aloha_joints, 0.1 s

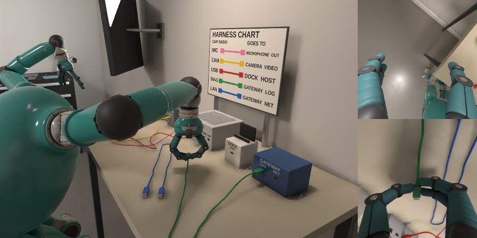R joints 106 128 -66 121 -67 90 62, 358 -455 41, -1 0 -100, -75 66 0, 9, tips 0 -15 129, 12 9 130, -12 12 131. L joints 141 125 -65 126 -67 111 -35, 340 419 165, 24 9 -97, 33 -94 0, 126, tips 0 75 145, 12 -74 147, -12 -74 147. Torso joints 306. Base. Camera -184 -991 432, 65 69 -31, 73 -68 0
[2.453, 2.186, -1.142, 2.197, -1.163, 1.932, -0.613, 1.00, 0.000, 0.075, 0.145, 0.012, -0.074, 0.147, -0.012, -0.074, 0.147, 1.843, 2.226, -1.160, 2.103, -1.174, 1.570, 1.090, 0.07, 0.000, -0.015, 0.129, 0.012, 0.009, 0.130, -0.012, 0.012, 0.131, 0.306, 0.000, 0.000, 0.000]

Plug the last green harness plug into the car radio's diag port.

[2.453, 2.186, -1.142, 2.197, -1.162, 1.932, -0.613, 1.00, 0.000, 0.075, 0.145, 0.012, -0.074, 0.147, -0.012, -0.074, 0.147, 1.845, 2.224, -1.152, 2.098, -1.170, 1.581, 1.089, 0.00, 0.000, -0.011, 0.126, 0.012, 0.007, 0.128, -0.012, 0.008, 0.128, 0.306, 0.000, 0.000, 0.000]
